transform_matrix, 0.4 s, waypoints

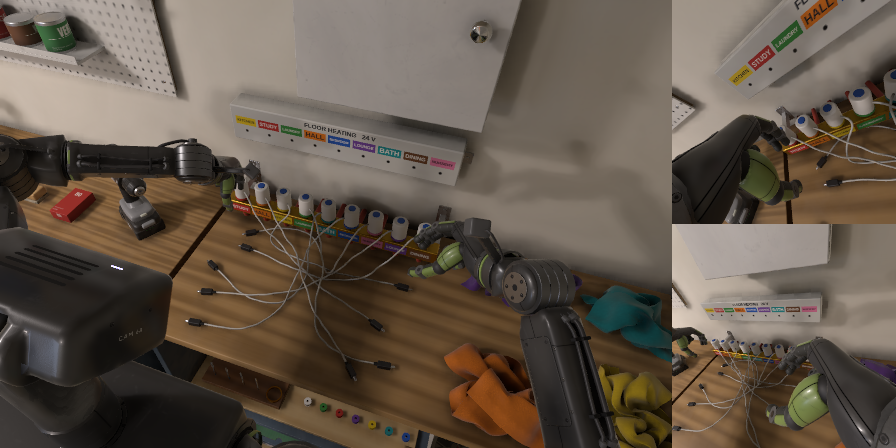R 437 -280 311, 1 72 -69, 100 0 2, 51, tips 15 14 124, 23 80 126, 7 80 126, -10 41 66, -21 39 60. L 579 168 185, 8 3 -100, -97 -23 -9, 51, tips 15 -14 125, 23 -80 126, 6 -79 126, -10 -40 66, -22 -39 59. Base. Camera -59 -299 875, 66 22 -72, 33 -94 1
right matrix: -0.013 1.000 0.010 0.437 0.693 0.002 0.721 -0.280 0.721 0.016 -0.692 0.311; gripper: 0.051; thumb: 0.015 0.014 0.124; index: 0.023 0.080 0.126; middle: 0.007 0.080 0.126; ring: -0.010 0.041 0.066; little: -0.021 0.039 0.060
left matrix: 0.236 -0.968 0.084 0.579 -0.972 -0.234 0.029 0.168 -0.008 -0.088 -0.996 0.185; gripper: 0.051; thumb: 0.015 -0.014 0.125; index: 0.023 -0.080 0.126; middle: 0.006 -0.079 0.126; ring: -0.010 -0.040 0.066; little: -0.022 -0.039 0.059
base: 0.000 0.000 0.000

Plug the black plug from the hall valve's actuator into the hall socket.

right matrix: -0.013 1.000 0.010 0.437 0.693 0.002 0.721 -0.280 0.721 0.016 -0.693 0.311; gripper: 0.052; index: 0.024 0.081 0.126; little: -0.021 0.039 0.059
left matrix: 0.190 -0.979 0.070 0.536 -0.973 -0.198 -0.122 0.158 0.133 -0.045 -0.990 0.192; thumb: 0.015 -0.014 0.124; index: 0.024 -0.080 0.125; ring: -0.010 -0.041 0.065; little: -0.021 -0.039 0.059
